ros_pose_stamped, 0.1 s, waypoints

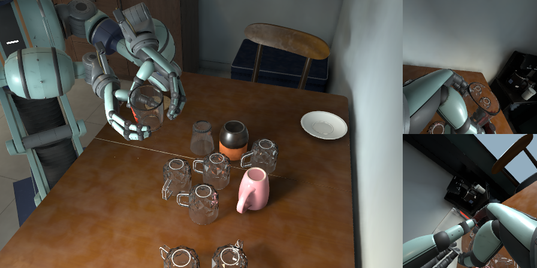R 658 234 270, 69 72 -13, 68 -69 -23, 53, tips 15 14 124, 21 82 125, 4 82 125, -12 76 122. L 662 236 298, 50 -57 -65, -68 -72 11, 77, tips 15 -1 125, 21 -93 126, 4 -93 126, -13 -93 122. Camera 1248 49 731, -68 36 -65, 47 88 -1
right_pose: {position: {x: 0.6579, y: 0.2335, z: 0.2701}, orientation: {x: -0.720, y: -0.211, z: -0.572, w: 0.331}}
right_gripper: {position: 0.0531}
right_thumb: {thumb_x: 0.0153, thumb_y: 0.0138, thumb_z: 0.1244}
right_index: {index_x: 0.0210, index_y: 0.0822, index_z: 0.1253}
right_middle: {middle_x: 0.0043, middle_y: 0.0816, middle_z: 0.1250}
right_ring: {ring_x: -0.0125, ring_y: 0.0758, ring_z: 0.1218}
left_pose: {position: {x: 0.6624, y: 0.2363, z: 0.2977}, orientation: {x: 0.852, y: -0.315, z: 0.366, w: 0.200}}
left_gripper: {position: 0.0765}
left_thumb: {thumb_x: 0.0150, thumb_y: -0.0014, thumb_z: 0.1246}
left_index: {index_x: 0.0210, index_y: -0.0930, index_z: 0.1258}
left_middle: {middle_x: 0.0041, middle_y: -0.0927, middle_z: 0.1258}
left_ring: {ring_x: -0.0126, ring_y: -0.0926, ring_z: 0.1218}

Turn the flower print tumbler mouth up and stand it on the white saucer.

right_pose: {position: {x: 0.6577, y: 0.2343, z: 0.2697}, orientation: {x: -0.720, y: -0.211, z: -0.572, w: 0.331}}
right_gripper: {position: 0.0385}
right_thumb: {thumb_x: 0.0187, thumb_y: 0.0479, thumb_z: 0.1154}
right_index: {index_x: 0.0204, index_y: 0.0591, index_z: 0.1212}
right_middle: {middle_x: 0.0045, middle_y: 0.0695, middle_z: 0.1228}
right_ring: {ring_x: -0.0124, ring_y: 0.0759, ring_z: 0.1217}
left_pose: {position: {x: 0.6663, y: 0.2331, z: 0.2929}, orientation: {x: 0.850, y: -0.313, z: 0.373, w: 0.200}}
left_gripper: {position: 0.0585}
left_thumb: {thumb_x: 0.0150, thumb_y: -0.0118, thumb_z: 0.1246}
left_index: {index_x: 0.0210, index_y: -0.0830, index_z: 0.1258}
left_middle: {middle_x: 0.0041, middle_y: -0.0817, middle_z: 0.1258}
left_ring: {ring_x: -0.0126, ring_y: -0.0816, ring_z: 0.1218}
